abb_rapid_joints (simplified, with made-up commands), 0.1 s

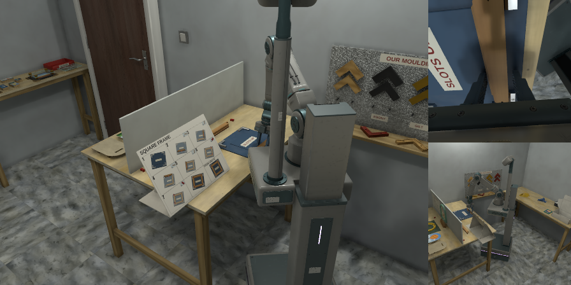R joints -14 49 -7 117 40 29 11, 449 107 26, -18 21 -96, -64 -76 -4, 41. Torso joints 600. Base. Camera -1147 395 972, 87 -2 -50, -4 -100 -4
MoveAbsJ [-13.6,49.3,-6.5,116.8,40.4,29.1,10.8], v10, fine, tool0;
g_MoveTo 41.4;
Set_torso [600.0];
Set_base [0.0,0.0,0.0];

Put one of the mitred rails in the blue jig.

MoveAbsJ [-14.6,47.1,-7.5,117.3,38.9,30.4,11.2], v100, fine, tool0;
g_MoveTo 41.5;
Set_base [-0.1,0.0,0.0];
